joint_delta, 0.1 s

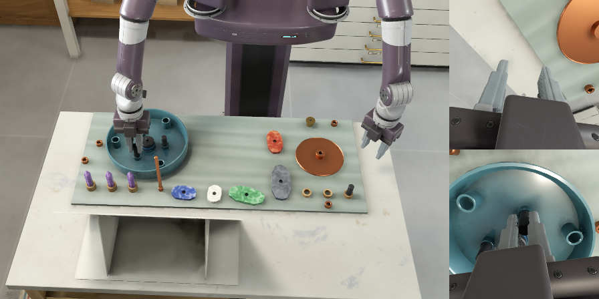R joints 27 44 26 87 11 16 -37, 445 -373 815, 14 -1 -99, 0 -100 1, 15. L joints 16 38 28 83 0 32 -61, 456 306 859, -1 -1 -100, -70 -71 1, 42. Torso joints 707. Base. Camera 1348 -105 1972, -62 -1 -79, -3 100 2

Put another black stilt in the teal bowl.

R500507502495503496497485 B500500500
